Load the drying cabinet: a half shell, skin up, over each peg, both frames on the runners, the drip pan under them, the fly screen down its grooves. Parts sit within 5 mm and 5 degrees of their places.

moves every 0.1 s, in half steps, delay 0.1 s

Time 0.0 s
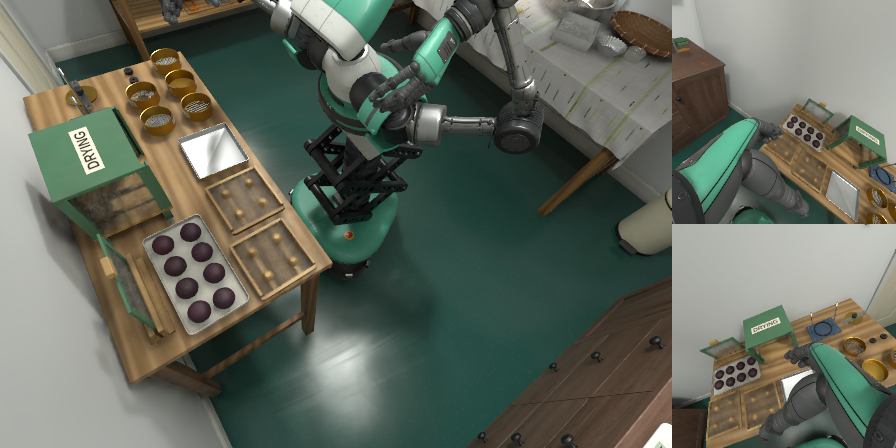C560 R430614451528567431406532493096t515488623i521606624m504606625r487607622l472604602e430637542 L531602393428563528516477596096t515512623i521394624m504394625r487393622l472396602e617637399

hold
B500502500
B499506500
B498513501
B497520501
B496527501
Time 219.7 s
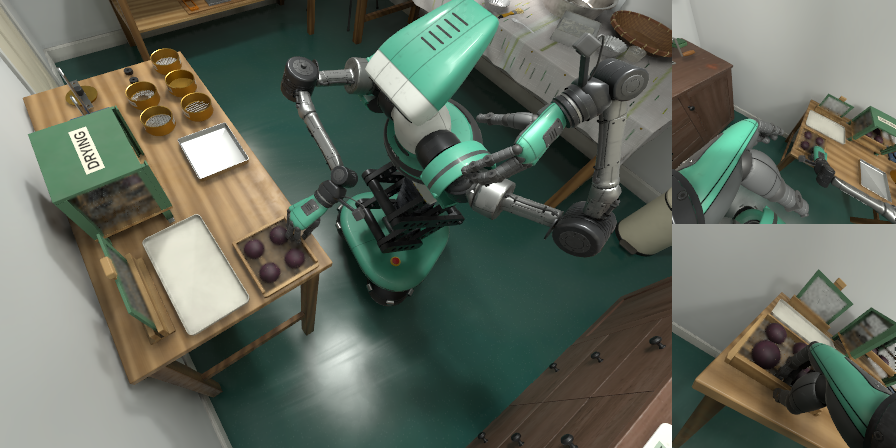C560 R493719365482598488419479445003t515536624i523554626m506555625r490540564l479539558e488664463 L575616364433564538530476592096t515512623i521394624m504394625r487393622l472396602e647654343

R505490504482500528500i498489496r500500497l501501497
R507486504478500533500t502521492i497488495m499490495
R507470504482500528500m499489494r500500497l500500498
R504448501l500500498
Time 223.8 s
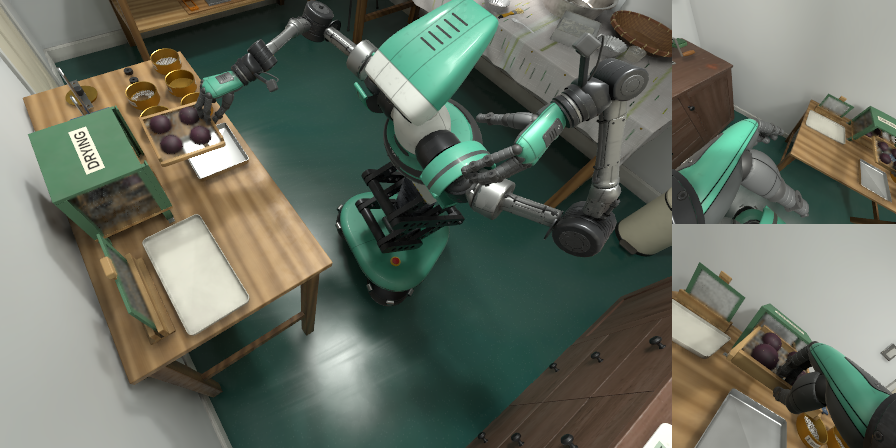C560 R428679435461588473428453450004t516537624i524556626m505555626r490543556l479539553e497665538 L575616364433564538530476592096t515512623i521394624m504394625r487393622l472396602e647654343

R472504482504494499500
R476502483504496501500
R483498488
R490496492500498500500
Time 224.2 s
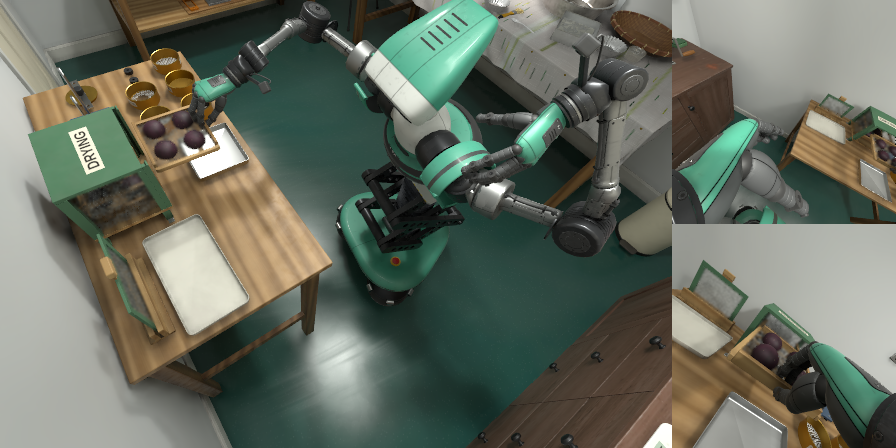C560 R423680431463589474429455445004t516537624i524556626m505555625r490543556l479539553e495663533 L575616364433564538530476592096t515512623i521394624m504394625r487393622l472396602e647654343

R493496496
hold
R498498499
hold
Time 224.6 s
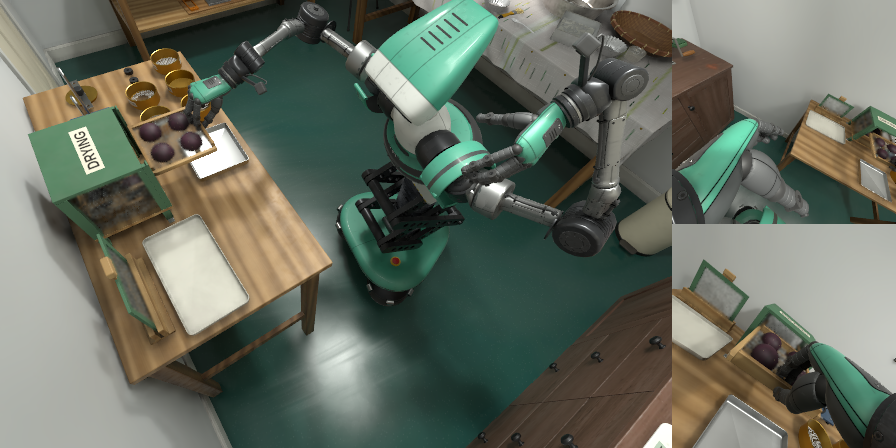C560 R422680430464589474429455445004t516537624i524556626m505555625r490543556l479539553e494663532 L575616364433564538530476592096t515512623i521394624m504394625r487393622l472396602e647654343

hold
hold
R492498493499500502500
R482498485e492486480
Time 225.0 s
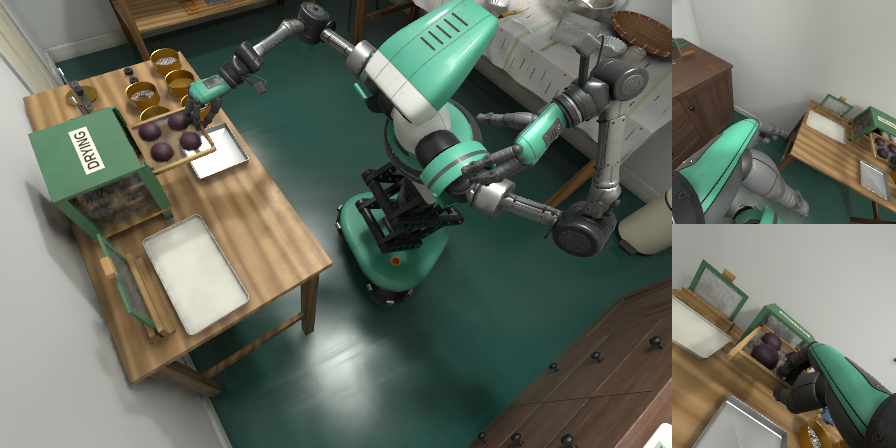C560 R422680430464589474429455445004t516537624i524556626m505555625r490543556l479539553e494663532 L575616364433564538530476592096t515512623i521394624m504394625r487393622l472396602e647654343

R473498480e487486475
R471496480
R469496479
R469498479
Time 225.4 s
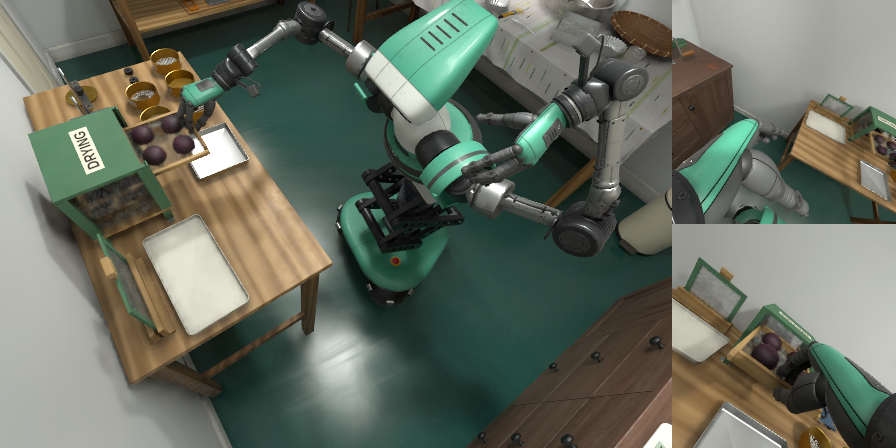C560 R416680426464589474430455445004t516537624i524556626m505555625r490543556l479539553e491661526 L575616364433564538530477592096t515512623i521394624m504394625r487393622l472396602e647654343

R467496480
R467498478
R467498478
R471498480
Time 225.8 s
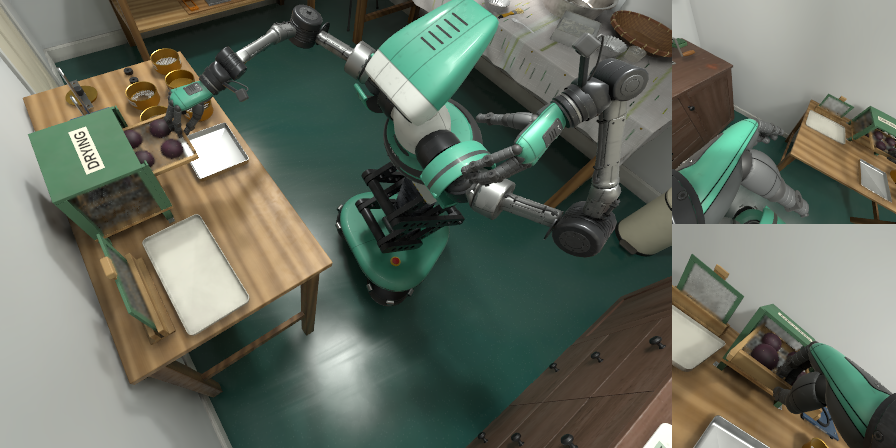C560 R410680422464589474429455445004t516537624i524556626m505555625r490543556l479539553e488660520 L575616364433564538530476592096t515512623i521394624m504394625r487393622l472396602e647654343

R481496487
hold
hold
hold
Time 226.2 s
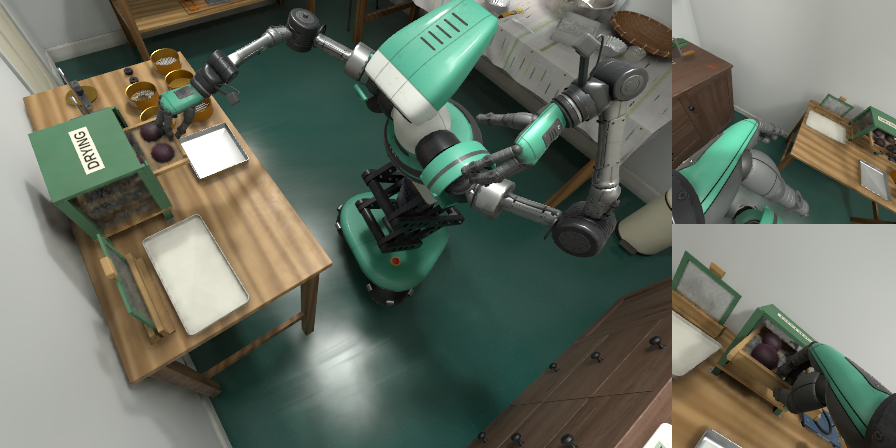C560 R406680419464589474430455445004t516537624i524556626m505555625r490543556l479539553e487660517 L575616364433564538530476592096t515512623i521394624m504394625r487393622l472396602e647654343

R501498503499502502500
R498498499
R488498492499500502500
R476496483
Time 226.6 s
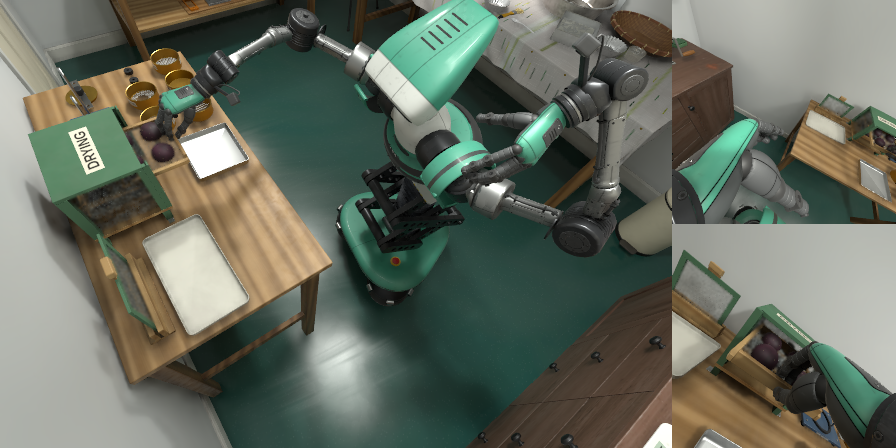C560 R406680419463589474429455445004t516537624i524556626m505555625r490543556l479539553e487660516 L575616364433564538530476592096t515512623i521394624m504394625r487393622l472396602e647654343

R469496479
R467496478
R467498478
R467498478
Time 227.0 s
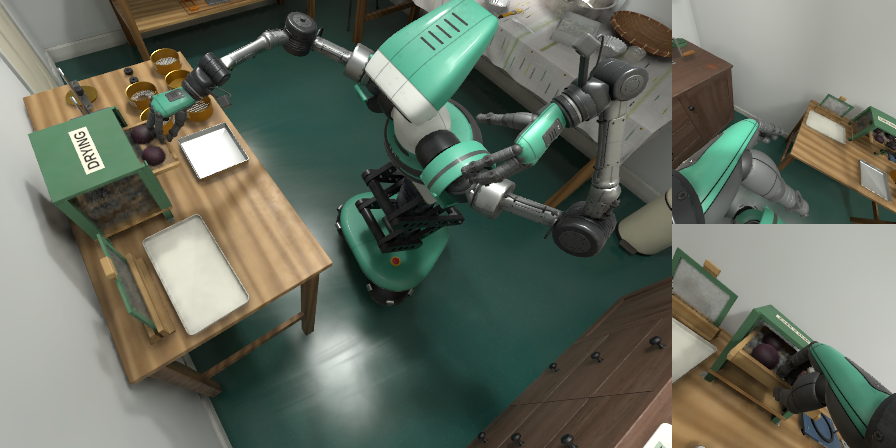C560 R400680415463589474429455445004t516537624i524556626m505555625r490543556l479539553e484661508 L575616364433564538530476592096t515512623i521394624m504394625r487393622l472396602e647654343

R467496478
R468498481
R477500486502500501500
R484502490
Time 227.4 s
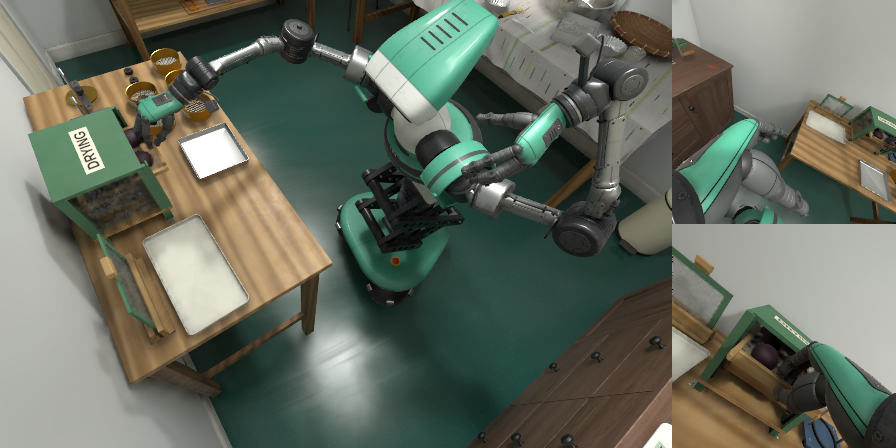C560 R393680411463589474429455445004t516537624i524556626m505555625r490543556l479539553e483661500 L575616364433564538530476592096t515512623i521394624m504394625r487393622l472396602e647654343

R493504496501500498500
R497504497501500498500
R500502500
hold
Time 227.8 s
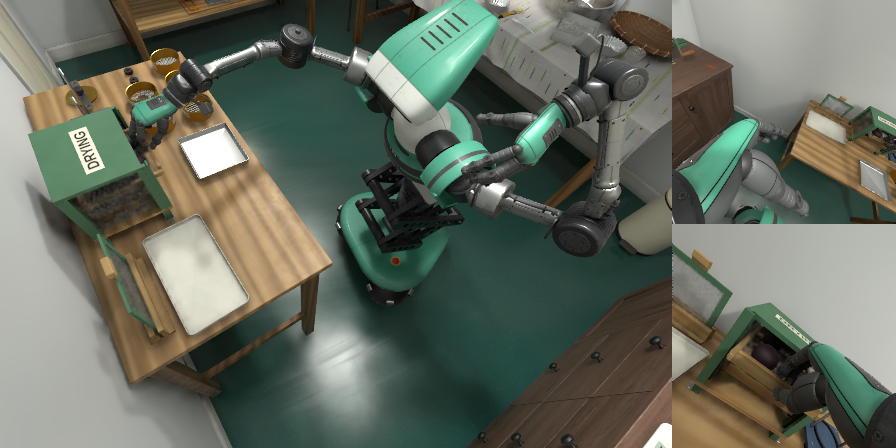C560 R392682410465590475429457444004t516537624i524556626m505555625r490543556l479539553e482662498 L575616364433564538530476592096t515512623i521394624m504394625r487393622l472396602e647654343

hold
hold
R499498502500500500500t501509497i499494498m500494497
Rt500501500i500499500m500499500
Rt500499500i500501500m500501500
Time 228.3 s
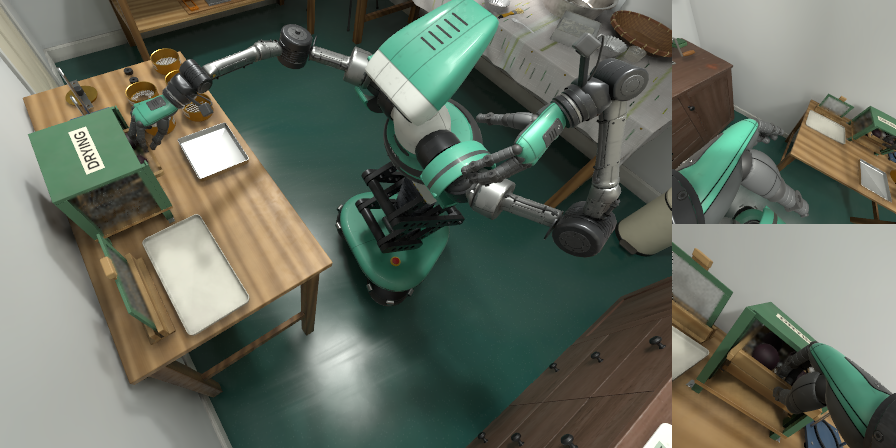C560 R392682410465591476429458444005t516536624i524556626m505556626r490543556l479539553e482662497 L575616364433564538530476592096t515512623i521394624m504394625r487393622l472396602e647654343

R502498501t500498500i500502500m500502500
Ri499502499m500502499
Rt500498500i499503500m500502500
Rt500495500i499506500m500505500r500498502l500500502
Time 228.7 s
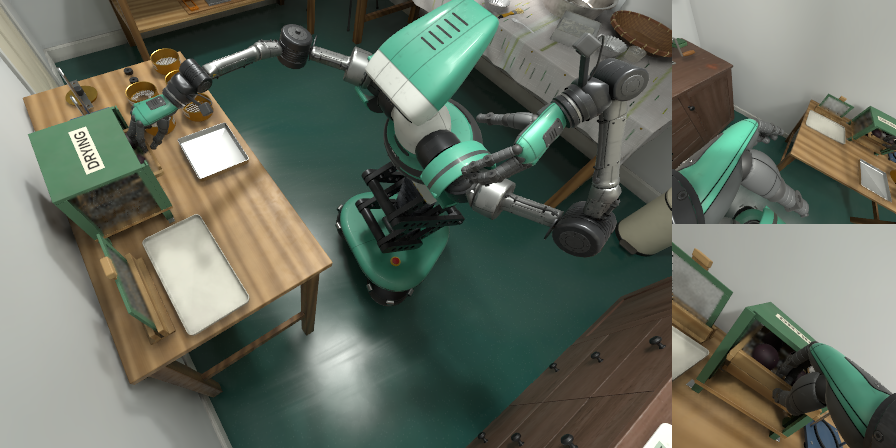C560 R392682410465590476429457444009t516534624i524559626m505558626r490543556l479539553e482662498 L575616364433564538530476592096t515512623i521394624m504394625r487393622l472396602e647654343

Ri500505500m501505500r500499503
Rt500498500i500502499r500498507l500501504
R500500500l500500503
R500492500m501501500r500500504
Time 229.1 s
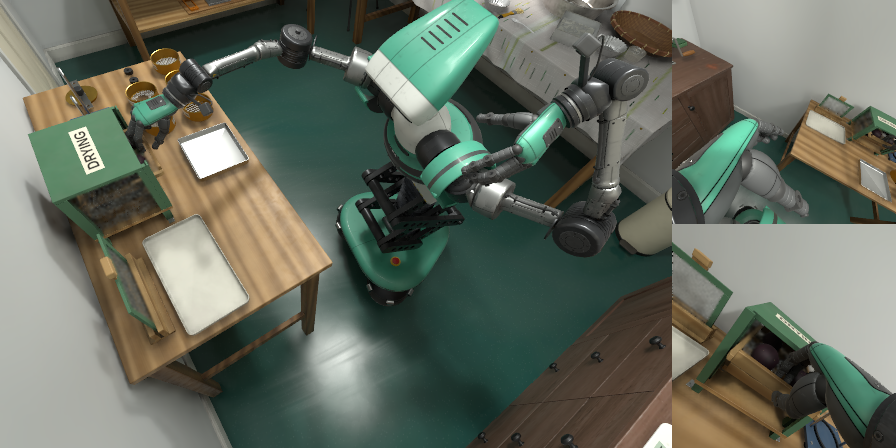C560 R392682410465590475429457444018t515530624i524563626m506562625r490541561l478539556e482662498 L575616364433564538530476592096t515512623i521394624m504394625r487393622l472396602e647654343

R500476500r500500502l500500502
R508468503496500507500r500500502l501500502
R520476509489504515500
R530490517482506523500
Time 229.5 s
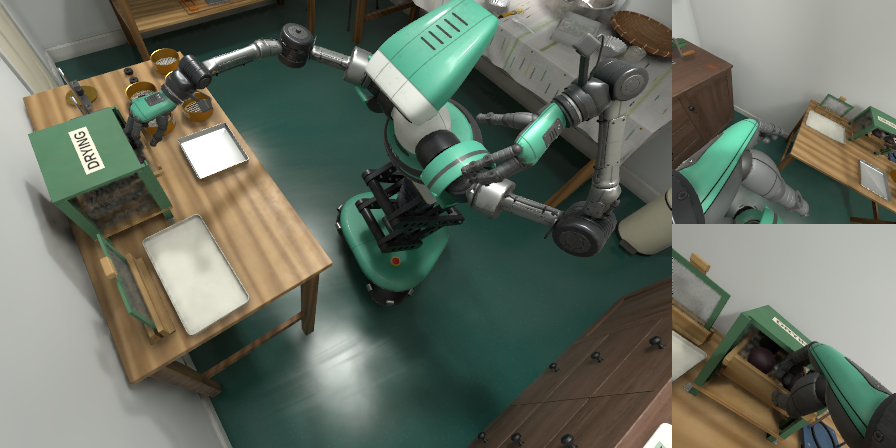C560 R393677410462589474430454445017t516531625i524563625m507563625r490541565l479539559e483661501 L575616364433564538530476592096t515512623i521394624m504394625r487393622l472396602e647654343

R536498519476506526500r500500501e515506579
R535510514479504525500
R528522510483502520500
R515532505489502513500
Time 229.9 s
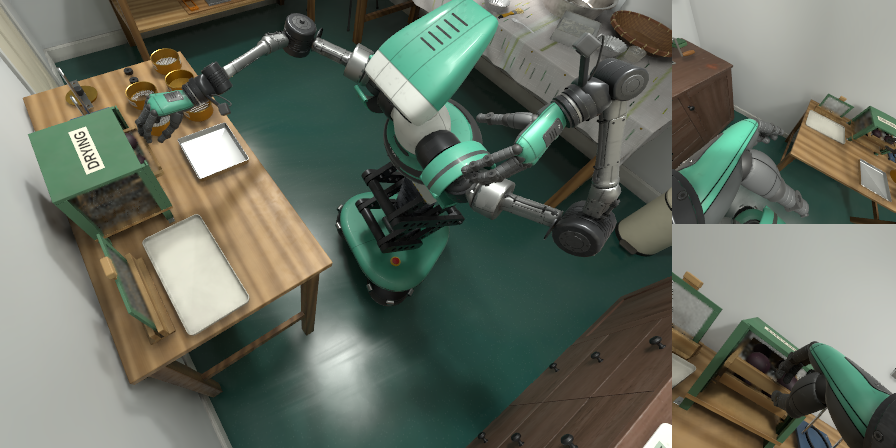C560 R399678413447577464437436456017t516531625i524563625m507563625r490541566l479539559e485664515 L576616364433564538530476592096t515512623i521394624m504394625r487393622l472396602e647654343

R505540504
R500532500497500501500
R500516500
R500504500
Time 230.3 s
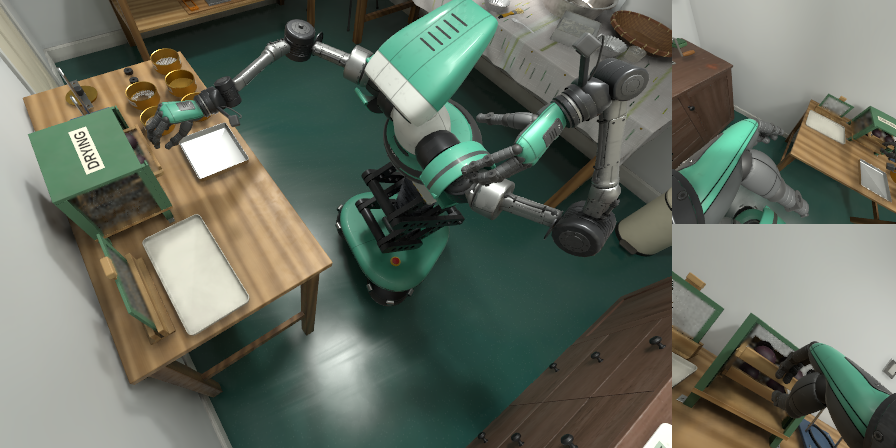C560 R400684413444573461440432459017t516531625i524563625m507563625r490541566l479539559e485669516 L575616364433564538530476592096t515512623i521394624m504394625r487393622l472396602e647654343

hold
hold
R495500496
R490500492
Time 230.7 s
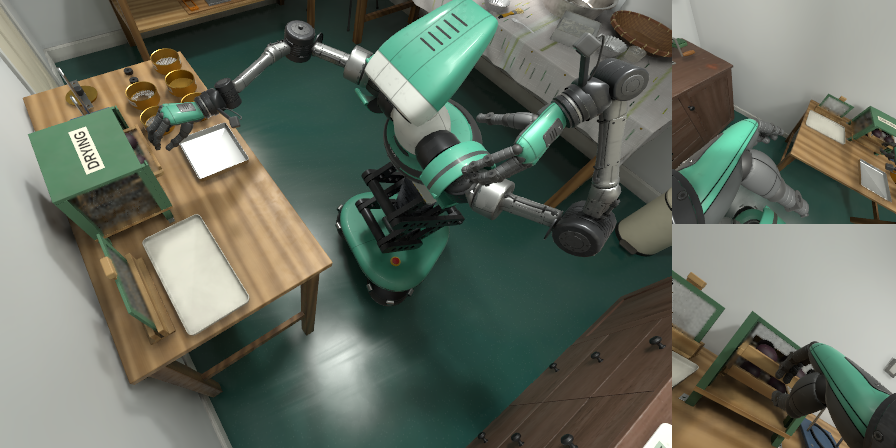C560 R400684413444573461440432459017t516531625i524563625m507563625r490541566l479539559e485670516 L575616364433564538530477592096t515512623i521394624m504394625r487393622l472396602e647654343

R483502488
R476504483
R471508480
R469510479
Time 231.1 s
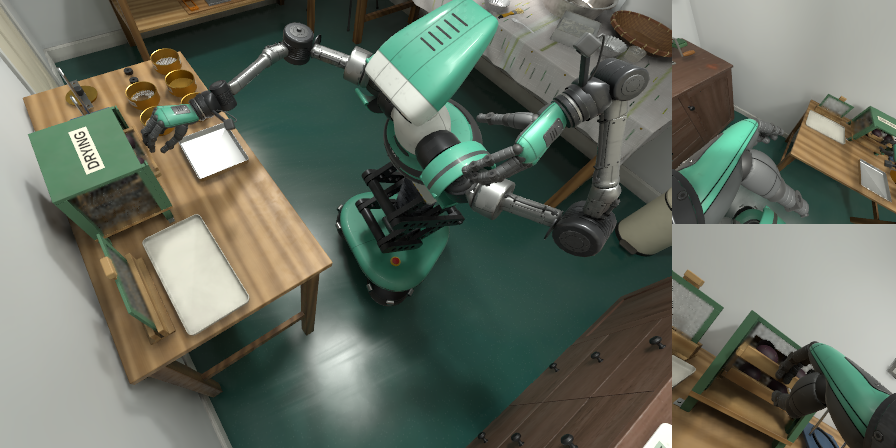C560 R395685410444573461440432459017t516531625i524563625m507563625r490541566l479539559e483670511 L576615364433564538530477592096t515512623i521394624m504394625r487393622l472396602e647654343

R469510479
R470510481
R479510487
hold
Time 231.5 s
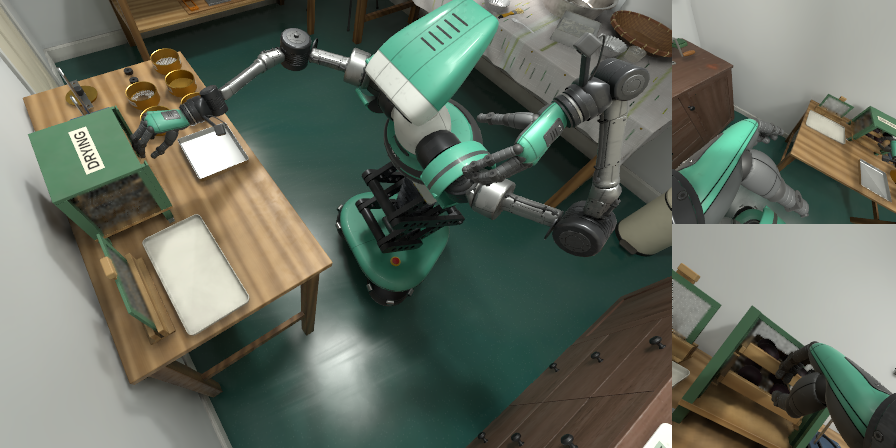C560 R390687407444573461440432459017t516531625i524563625m507563625r490541566l479539559e482670505 L576616364433564538530476592096t515512623i521394624m504394625r487393622l472396602e647654343

Rm499500500
hold
hold
hold
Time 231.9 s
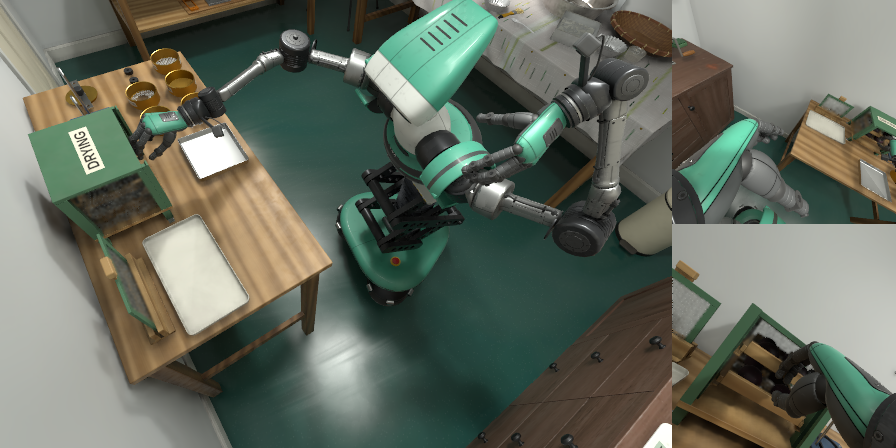C560 R390686406444573461440432459017t516531625i524563625m506563625r490541566l479539559e482670505 L576616364433564538530477592096t515512623i521394624m504394625r487393622l472396602e647654343

R520496515t499498500i500502500m501503500
R543494529
R562492547501500498500i500502500
R572498554504500495500t500499500e528490579
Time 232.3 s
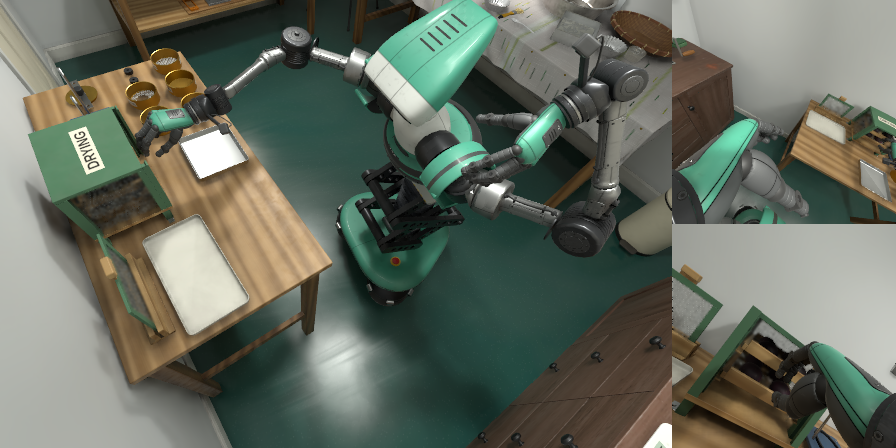C560 R399686413445573461439432459021t515529625i524565625m507565625r490541566l479539559e483670513 L575616364433564538530476592096t515512623i521394624m504394625r487393622l472396602e647654343

R575512566509500486500
R575530572513502479500
R573542578517502474500
R571546577518502472500
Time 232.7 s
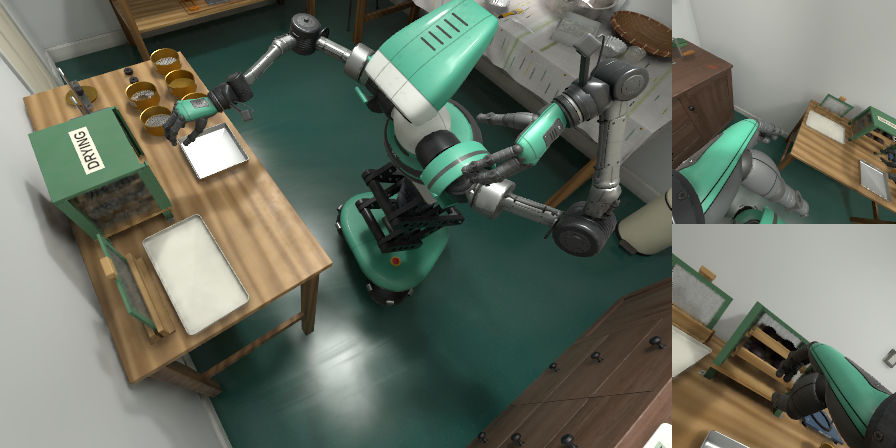C560 R412691426452582467432442455022t515529625i524565625m507566625r490541566l479539559e490668529 L576616364433564538530476592096t515512623i521394624m504394625r487393622l472396602e647654343

R571546577519502470500
R571546577519502470500
R573548578519500470500
R571546577519500470500
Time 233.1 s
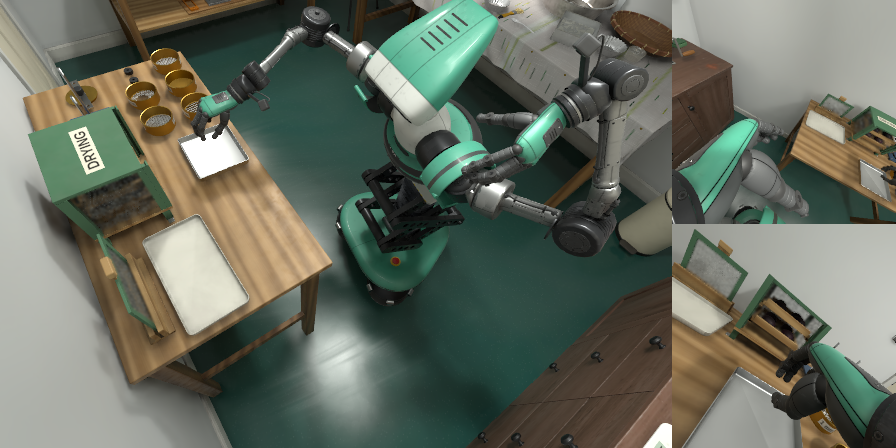C560 R426700441468592478423461450022t515529625i524565625m507566625r490541566l479539559e499670541 L575616364433564538530476592096t515512623i521394624m504394625r487393622l472396602e647654343

R565544571518502472500
R553536560516502478500
R534522537511500487500
R514508515504500493500
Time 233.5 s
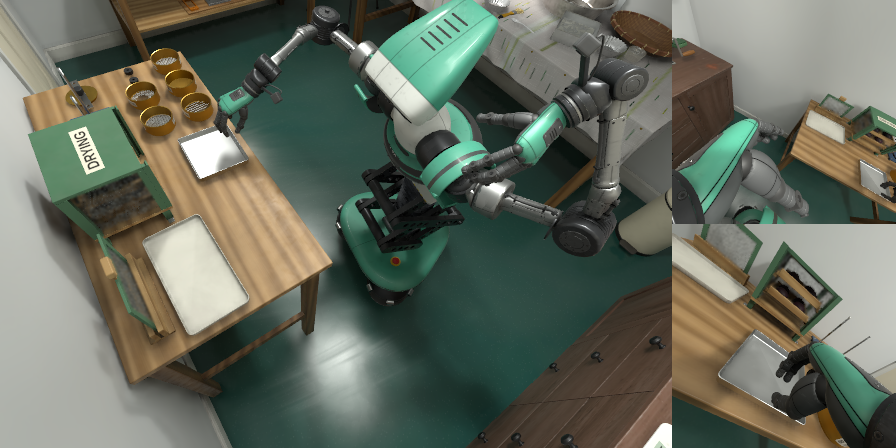C560 R437707454481598488418478447022t515529625i524565625m507566625r490541566l479539559e506673548 L576616364433564538530477592096t515512623i521394624m504394625r487393622l472396602e647654343

hold
hold
hold
R501514503
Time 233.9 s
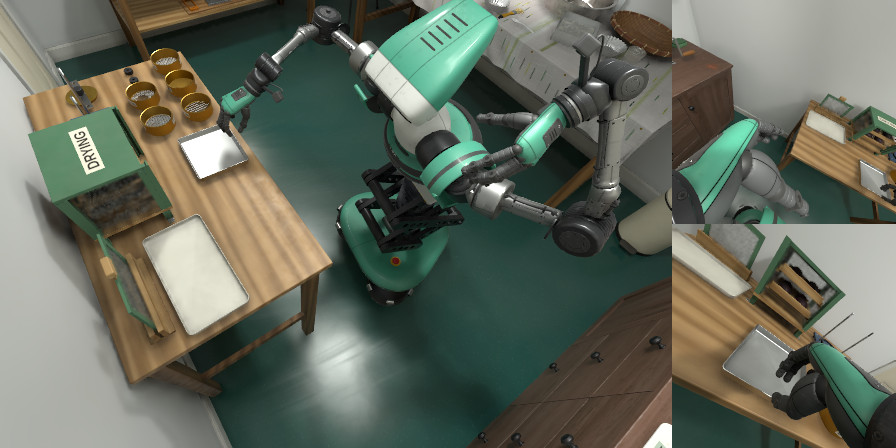C560 R437708454482598489417479448022t515529625i524565625m507566625r490541566l479539559e506673548 L575616364433564538530476592096t515512623i521394624m504394625r487393622l472396602e647654343

R503530503
R503542503
R502538501e501500503
R500534500
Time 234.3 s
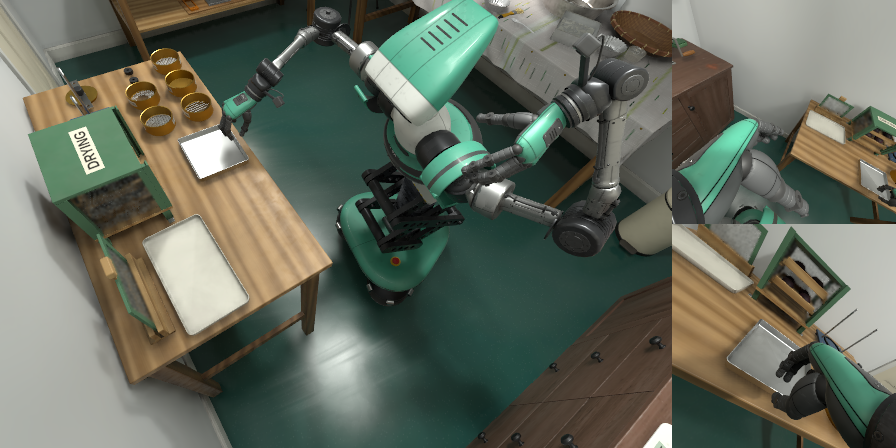C560 R437715454482598489417479448022t515529625i524565625m507566625r490541566l479539559e506675549 L575616364433564538530477592096t515512623i521394624m504394625r487393622l472396602e647654343

R501528498
R502520501
R502508501
hold
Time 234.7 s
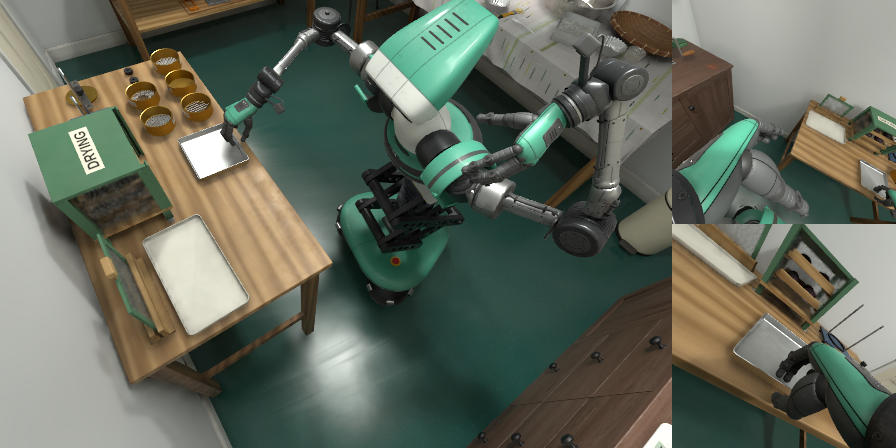C560 R438719454482598489417479448022t515529625i524565625m507566625r490541566l479539559e506675549 L575616364433564538530477592096t515512623i521394624m504394625r487393622l472396602e647654343

hold
Rt500504500i500497500m500497500
Rt500506500i500495500m500495500
Ri500495500m500495500
Rt500505500i500495500m500495500
